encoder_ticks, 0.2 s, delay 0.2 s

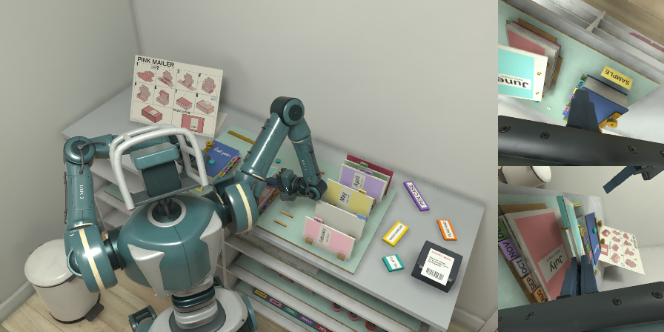R joints 150 41 97 130 -112 -95 -94, 212 -414 112, 81 47 -34, 29 16 94, 3. L joints 118 -10 -100 91 -71 52 -130, 332 -222 147, 9 -41 -91, 76 62 -20, 0. Torso joints 267. Base. Camera -722 157 1233, 64 -34 -69, -47 -88 1
3759,2520,3155,3525,769,964,980,3,3389,1937,906,3083,1239,2643,569,0,267,0,0,2048

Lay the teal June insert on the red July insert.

3748,2516,3168,3530,781,991,979,22,3389,1937,907,3083,1240,2643,568,0,267,0,0,2048
